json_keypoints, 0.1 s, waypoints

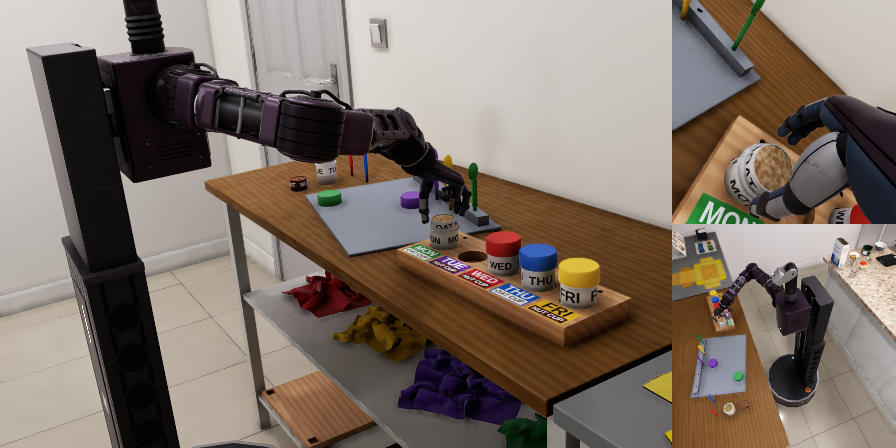R 462 -326 95, -1 0 -100, 100 -6 -1, 61, tips 12 3 105, 20 76 106, 5 76 106, -8 35 48, -18 34 44. Base. Camera -275 -1372 549, 42 84 -34, 88 -47 -9
{"arm": {"points": [463.2, -326.9, 215.1, 422.0, -323.8, 95.4, 502.6, -329.0, 94.8], "thumb": [12.2, 2.9, 104.9], "index": [20.3, 76.1, 105.8], "middle": [5.4, 76.4, 105.7], "ring": [-8.4, 35.2, 48.4], "little": [-18.3, 34.3, 43.7]}, "base": [0.0, 0.0, 0.000]}

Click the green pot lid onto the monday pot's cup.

{"arm": {"points": [461.6, -251.6, 229.1, 412.6, -252.7, 109.6, 508.4, -249.6, 108.7], "thumb": [12.3, -4.4, 104.6], "index": [20.2, 83.4, 105.4], "middle": [5.4, 83.6, 105.4], "ring": [-8.3, 33.4, 54.4], "little": [-17.4, 33.0, 47.2]}, "base": [0.1, -0.1, 0.000]}
